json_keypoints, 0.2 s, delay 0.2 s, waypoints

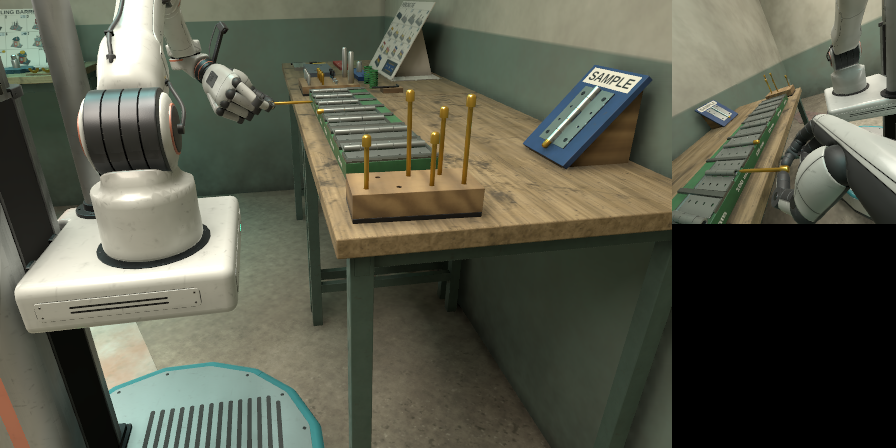R 277 520 861, 84 -5 -54, -6 -100 0, 0, tips 24 52 154, 26 79 156, 9 64 90, -14 60 80, -31 59 72. Base. Camera 244 -710 1118, 13 89 -43, 99 -16 -2
{"arm": {"points": [176.6, 526.2, 926.2, 277.9, 530.0, 861.2, 276.7, 510.0, 861.1], "thumb": [24.0, 51.6, 154.0], "index": [25.9, 79.3, 156.5], "middle": [9.2, 63.9, 89.5], "ring": [-14.0, 60.2, 79.6], "little": [-31.0, 59.4, 71.8]}, "base": [0.0, 0.0, 0.000]}

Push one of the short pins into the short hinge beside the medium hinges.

{"arm": {"points": [185.3, 529.2, 924.4, 286.6, 532.9, 859.5, 285.3, 513.0, 859.5], "thumb": [26.2, 63.7, 148.7], "index": [28.0, 67.6, 150.7], "middle": [9.2, 64.1, 89.6], "ring": [-14.2, 60.5, 79.5], "little": [-30.2, 58.7, 72.6]}, "base": [-0.1, 0.1, 0.000]}
